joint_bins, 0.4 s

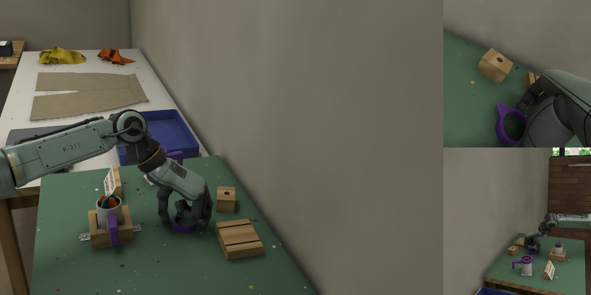R joints -3 16 78 -27 -70 50, 674 -43 19, 0 0 -100, 73 -69 0, 48, tips 19 10 149, 19 102 150, 8 53 90, -13 48 80. Torso joints 776. Base. Camera 251 -673 597, 57 69 -45, 79 -61 5

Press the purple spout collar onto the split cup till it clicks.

128 128 127 128 128 128 88 128 133 128 128 124 128 128 128 128 128 128 128 128 128 128 128
